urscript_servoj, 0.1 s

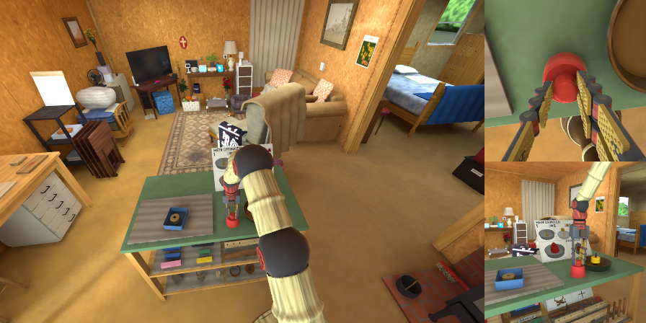R joints 8 51 4 89 0 36 -164, 688 -90 81, 0 0 -100, -41 -91 0, 32. Torso joints 347. Camera 59 153 1010, 70 -34 -63, -43 -90 0
servoj([0.1372, 0.8944, 0.0643, 1.5541, 0.0033, 0.6255, -2.8567])
rq_move(193)
set_torso([0.347])

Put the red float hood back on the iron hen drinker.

servoj([0.1374, 0.8899, 0.0635, 1.5560, 0.0032, 0.6292, -2.8568])
rq_move(255)
